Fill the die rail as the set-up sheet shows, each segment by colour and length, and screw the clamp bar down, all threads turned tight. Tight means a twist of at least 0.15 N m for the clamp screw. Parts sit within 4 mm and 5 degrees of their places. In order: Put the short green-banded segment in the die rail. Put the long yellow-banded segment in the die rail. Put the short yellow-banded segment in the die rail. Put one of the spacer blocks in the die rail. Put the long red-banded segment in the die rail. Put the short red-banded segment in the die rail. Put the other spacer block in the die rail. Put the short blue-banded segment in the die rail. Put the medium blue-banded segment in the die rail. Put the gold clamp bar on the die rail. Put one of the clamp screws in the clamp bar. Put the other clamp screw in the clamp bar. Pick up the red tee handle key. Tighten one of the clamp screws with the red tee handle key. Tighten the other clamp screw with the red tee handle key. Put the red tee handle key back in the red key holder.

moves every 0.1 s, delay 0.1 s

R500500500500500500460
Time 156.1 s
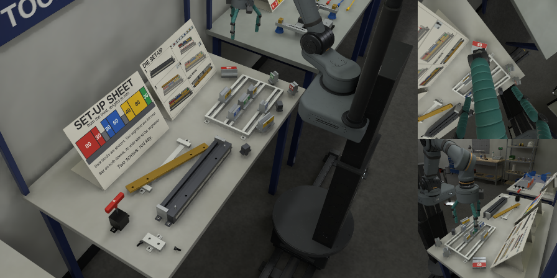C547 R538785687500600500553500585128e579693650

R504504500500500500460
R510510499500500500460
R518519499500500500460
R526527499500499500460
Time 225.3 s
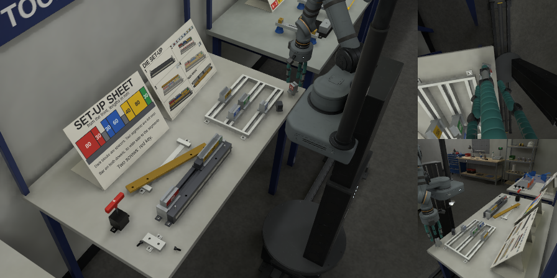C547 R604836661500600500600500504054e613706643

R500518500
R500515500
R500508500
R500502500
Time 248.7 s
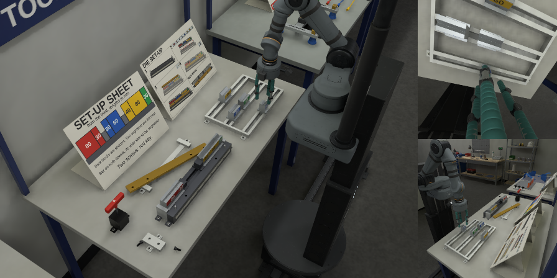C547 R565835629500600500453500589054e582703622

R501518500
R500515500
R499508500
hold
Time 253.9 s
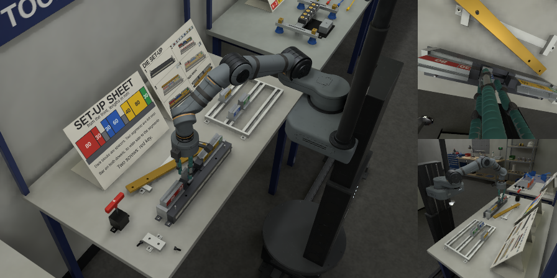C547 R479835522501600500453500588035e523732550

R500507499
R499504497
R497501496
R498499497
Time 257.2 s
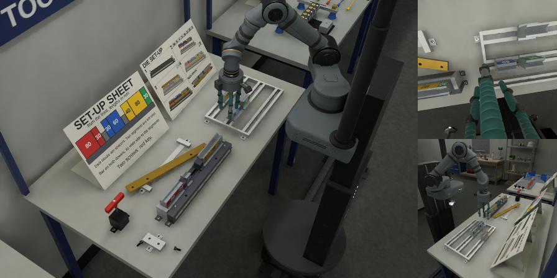C547 R525828606500600500497500600062e558706604

R516502530500505500500e513501519
R510501520501503499500
R505501509
hold
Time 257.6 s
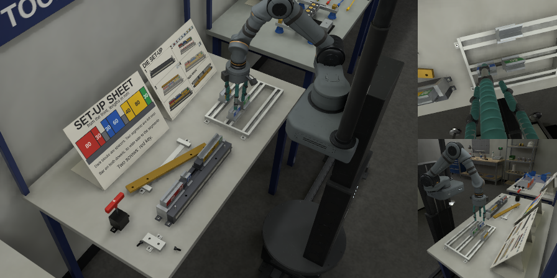C547 R531829618500600500503500600062e564706612

R500500500
hold
R500501500
R500509499
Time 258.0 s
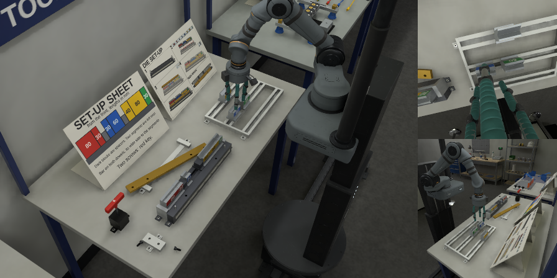C547 R531829618500600500503500600062e564707613

R501517498
R501521498500500501500
R501521499
R501518500
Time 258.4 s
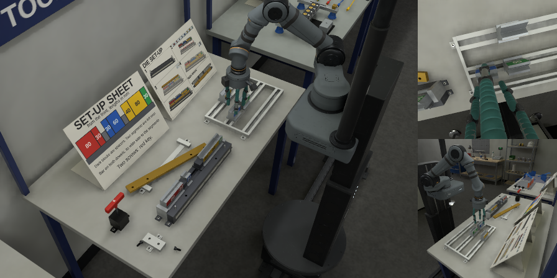C547 R532837617500600500503500600062e561711613

R500515500
R499509500
hold
hold
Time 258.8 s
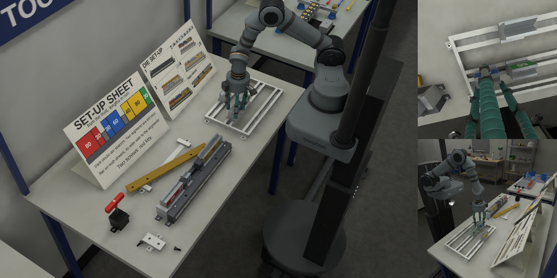C547 R532842617500600500503500600062e558715613

R501499500500500500472
hold
R500500500
hold
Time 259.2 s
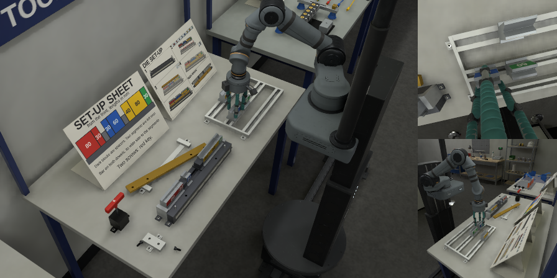C547 R532842617500600500503500600051e558715613

hold
hold
hold
hold
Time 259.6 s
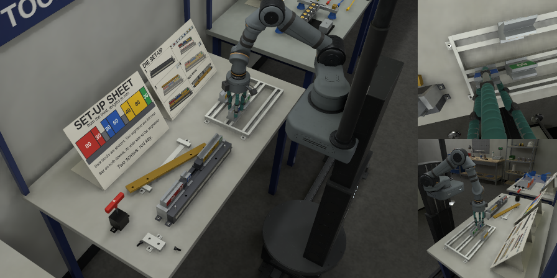C547 R532842617500600500503500600044e558715613

hold
hold
R500489500
R500476500
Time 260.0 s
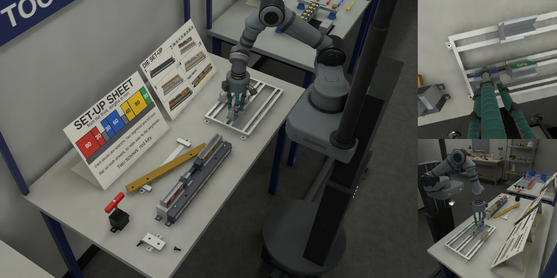C547 R532842617500600500503500600044e558715613

R498460498
R497449493
R488457476
R479472459
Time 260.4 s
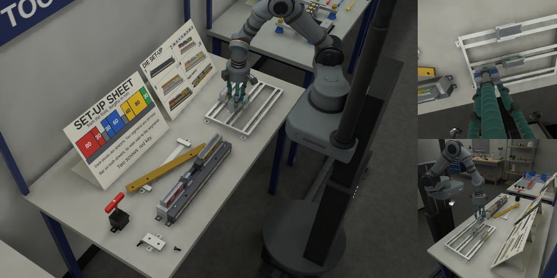C547 R531824615500600500504500600044e565704611

R473486448
R471493443e483504467
R472496442e481508468
R473496443e479510468
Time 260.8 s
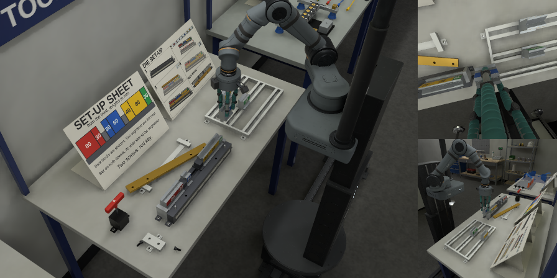C547 R520820595501600501504499600044e560702599

R472496444
R472496444
R471496443
R472496443
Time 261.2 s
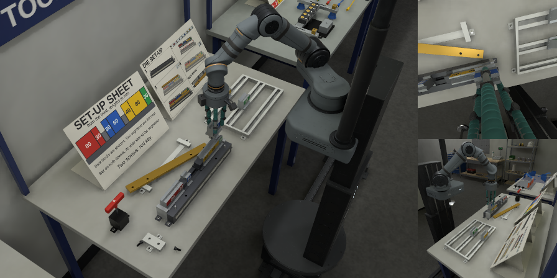C547 R506819567501600501504499600044e550707584

R472496443
R472496444
R474496448
R478496455
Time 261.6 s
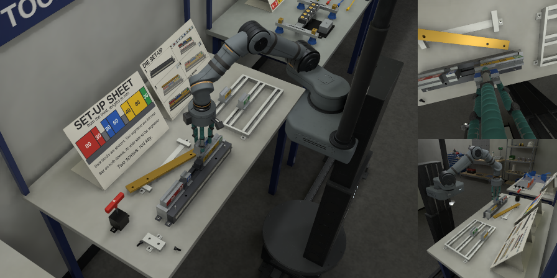C547 R493818542501600501504499600044e538713568

R484496467
R490496480
R495497491
hold
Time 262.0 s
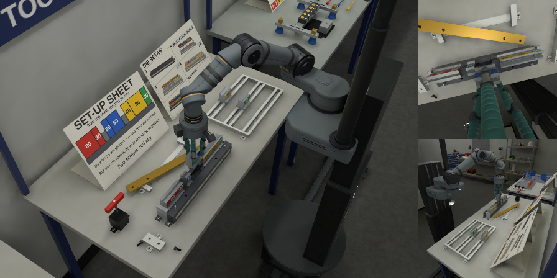C547 R487818529500600501503499600044e532718557

R501497501500501500500
R501497501
hold
hold
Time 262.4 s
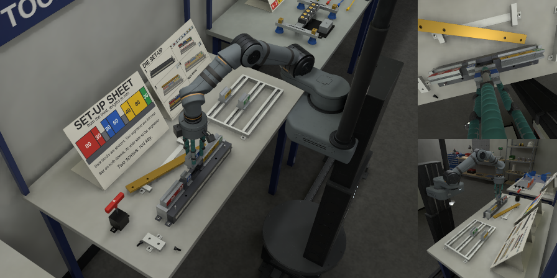C547 R487818529500600500504500600044e531718557

R500499500
R500502501500500501500
R500503501
R500503501
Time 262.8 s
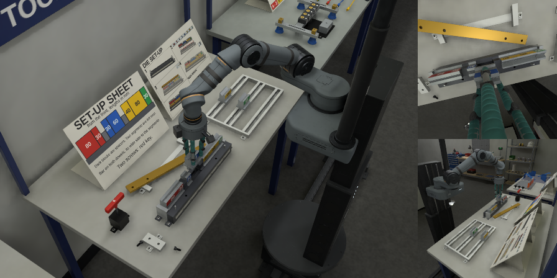C547 R486819529500600500504500600044e531718557

R500502501
R500502500
R500502500
R501502500
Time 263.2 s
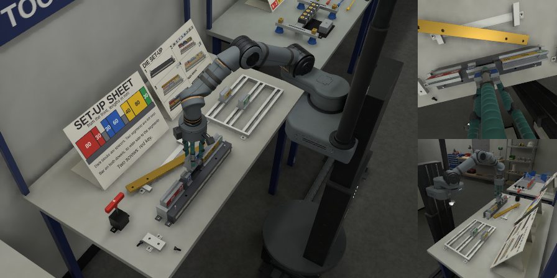C547 R486822529500600500504500600044e531720557

R501502500
R501503500
R500503500e501506501
R500502500
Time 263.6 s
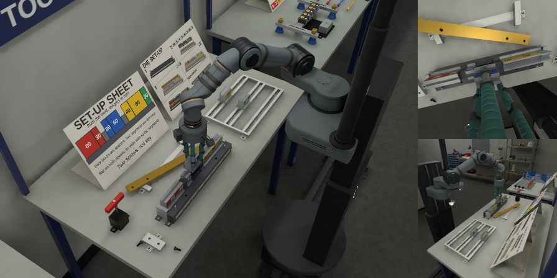C547 R486824529500600500504500600044e530721556

R501502500
R501502501
hold
R500498500
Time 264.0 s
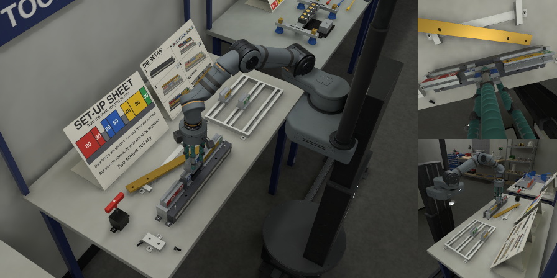C547 R486826529500600500504500600044e530723557

hold
hold
R501504500
R501511500
R501514500
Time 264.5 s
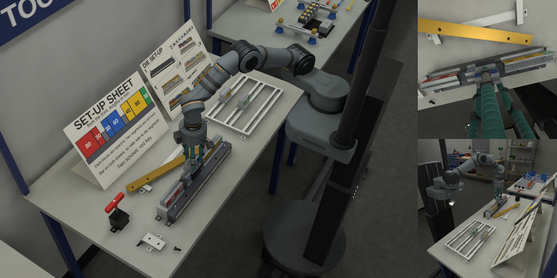C547 R486827529500600500504500600044e530724556

R500512500
R500509500
R500507501
R500506500
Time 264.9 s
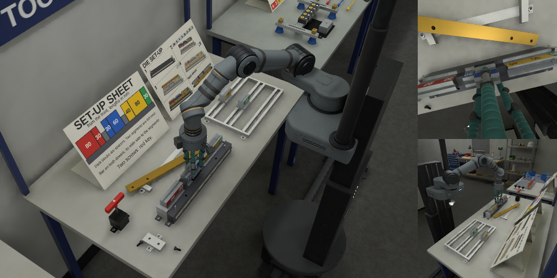C547 R486834529500600500504500600044e528728556

R501506500
R501503500
hold
hold
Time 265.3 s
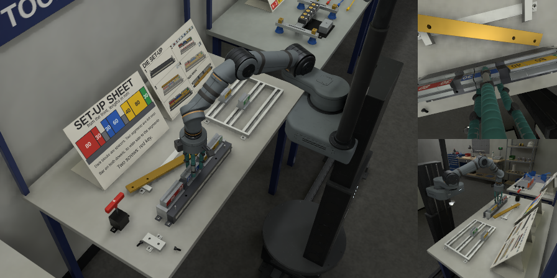C547 R486837529500600500504500600044e528730555

R500500500500500500510
hold
hold
hold
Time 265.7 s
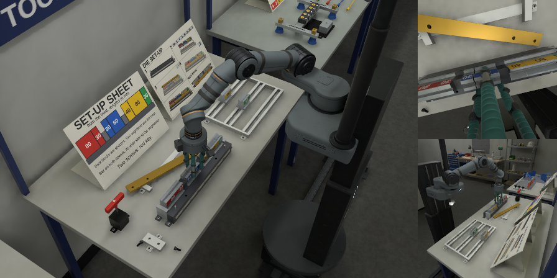C547 R486837529500600500504500600049e528730555

hold
hold
hold
hold
R500491500
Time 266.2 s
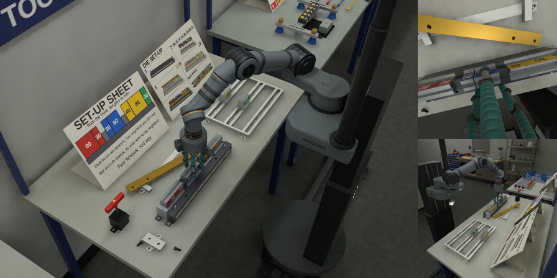C547 R486837529500600500504500600054e528730555

R500480500
R498471503500501500500
R494469508500504500519
R482479520499509500500
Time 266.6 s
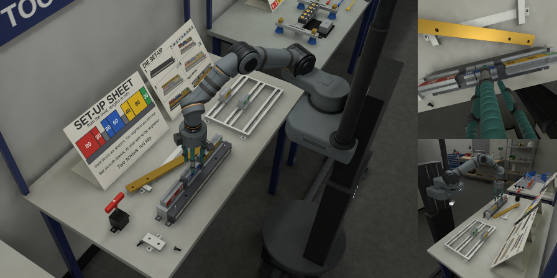C547 R486828530499600500506500600054e529725556

R471494531498514500500
R468510537497517500500
R470520535497516501500
R478526525498511501500
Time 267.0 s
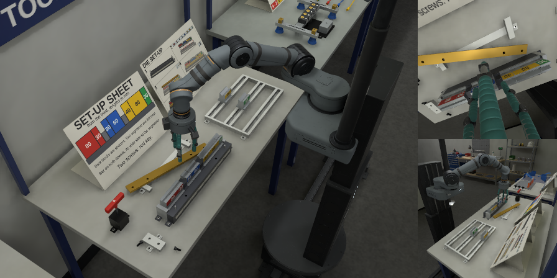C547 R474827544499600497527503596073e524725565

R487528514499507501500
R494524506
R497517502
R499509500
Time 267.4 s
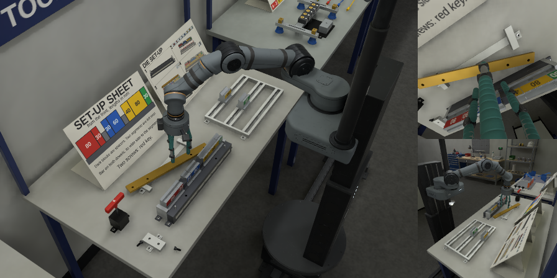C547 R469838550498600496536505593073e519734569

hold
hold
hold
R500509500
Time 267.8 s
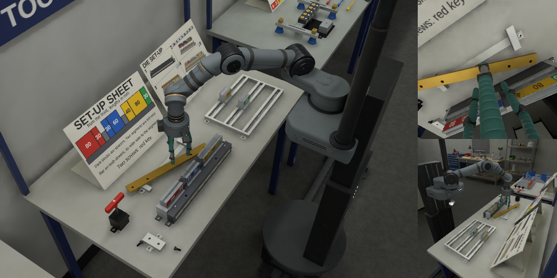C547 R469840550498600496535505593073e518735569

R501518501500501500500e499516501
R501521500e499516500
R500520500e497515499
R500519500e497513499
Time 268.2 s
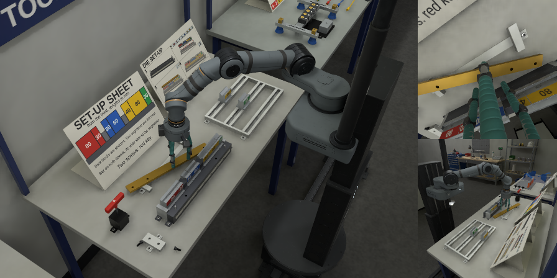C547 R469847550498600496536505593073e518740569

R499515500
R500509500
hold
hold
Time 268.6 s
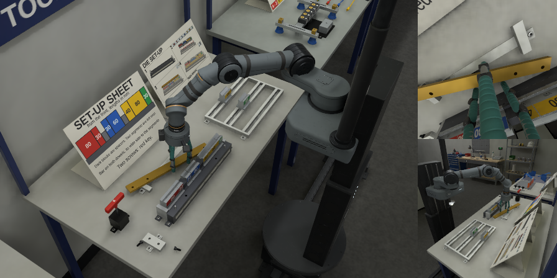C547 R469853550498600496536505593073e517745568

R501499499500500500468
hold
R500500500
hold
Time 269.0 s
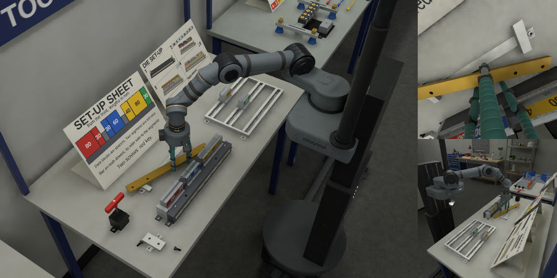C547 R469852549498600496536505593062e517745568

hold
hold
hold
hold
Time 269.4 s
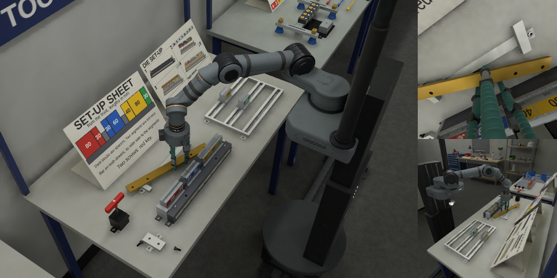C547 R469852549498600496536505593052e517745568

hold
hold
R500490500
R500478500
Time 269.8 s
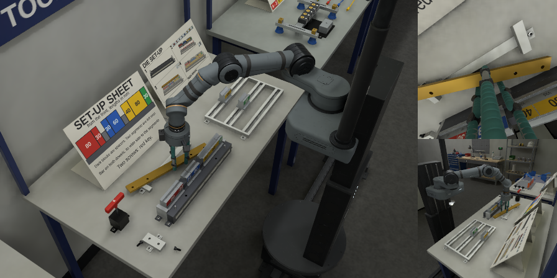C547 R469852549498600496536505593051e517745568

R498460499
R499448498499499504500
R505444496503498506500
R513451494508497508500
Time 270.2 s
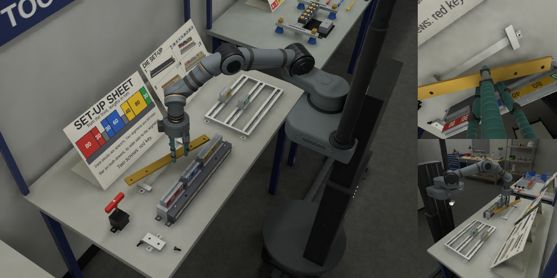C547 R470836549498600497536503593051e519735569

R520471488513494512500
R527487485516492514500
R535493480516490514500
R539493477514488513500
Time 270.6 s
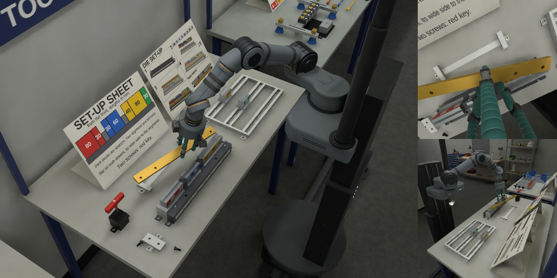C547 R479827545480596519529488595051e533723560

R546494474509486509500e544494478
R548496474504487504500e541494487
R536503480501491502500e527497490
R520510489500495501500e513503493
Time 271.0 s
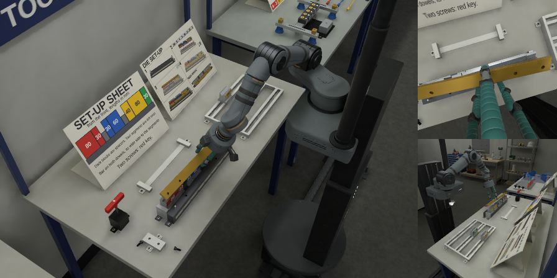C547 R498827534465590525512478597051e551720550

R507514496
R500511498499499501500
R499504499
R501497499
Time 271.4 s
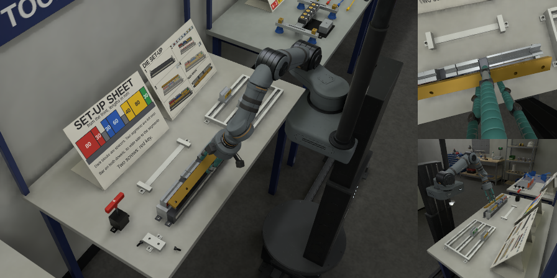C547 R501834532466591524508477597051e553724547

hold
hold
R500501500498500503500
R500505500
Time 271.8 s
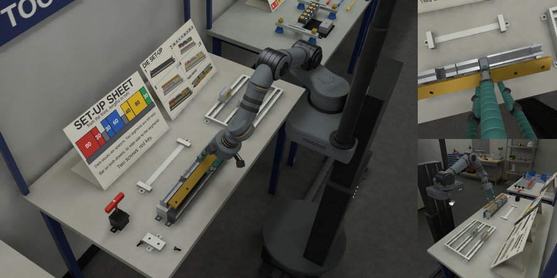C547 R501834532465591524508478597051e553724547

R501506500498499503500
R500503499
R500500500
R501497500499500502500
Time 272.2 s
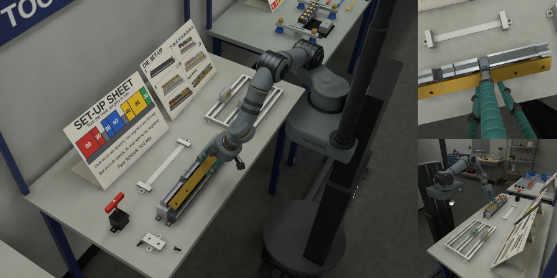C547 R501838533463590522508479598051e554727547

R501496499
hold
R501496499499500502500
hold
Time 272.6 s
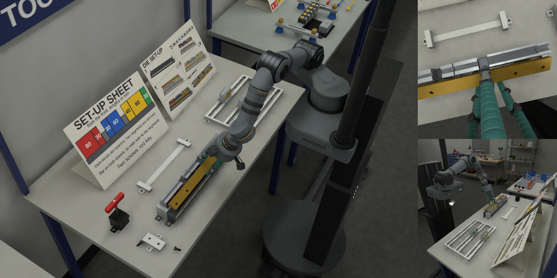C547 R501838533463590522508480598051e554727547

R500496499
R500498500500499502500
R500499500
R501500499
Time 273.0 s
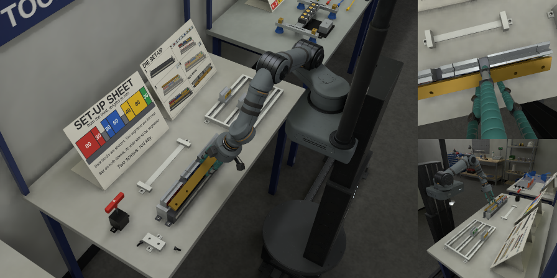C547 R501839533462590523508479597051e554728547

R500500499
R501500500
R501498500
hold
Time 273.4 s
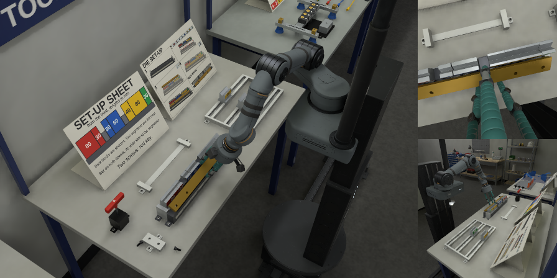C547 R501840533462590523508479597051e553729547

R500497500
hold
hold
R500500500500500500510
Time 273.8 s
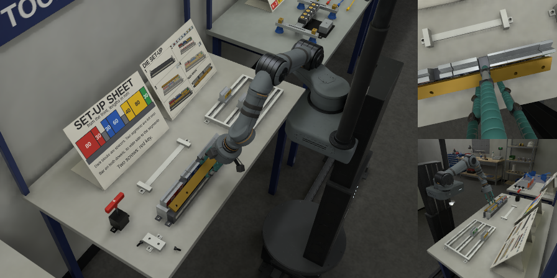C547 R501840533462590523508479597051e553729546

R500500500500500500508
R500500500500500501500
hold
hold
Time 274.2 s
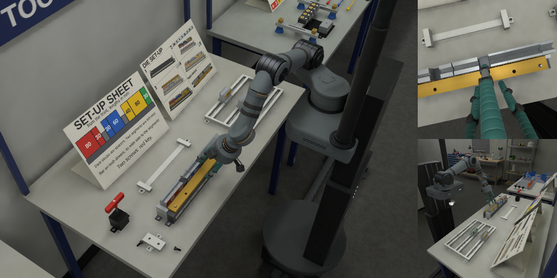C547 R501840532462590523508479597059e553729546

hold
hold
R504490498
R508478496
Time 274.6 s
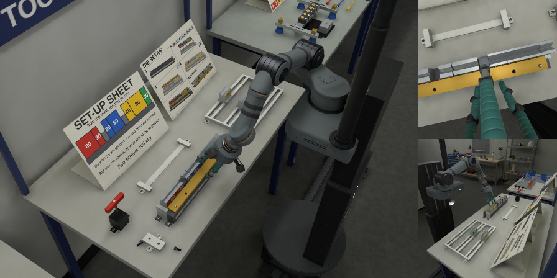C547 R501840533462590523508479597059e553730546

R509465495
R508454495
R506450497
R505453498
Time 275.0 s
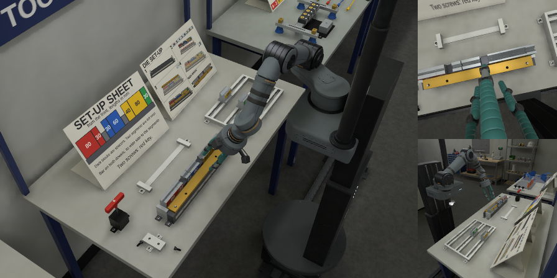C547 R504823530461590522507479598059e558719549

R503465499
R502478499
R500490500
R499497500
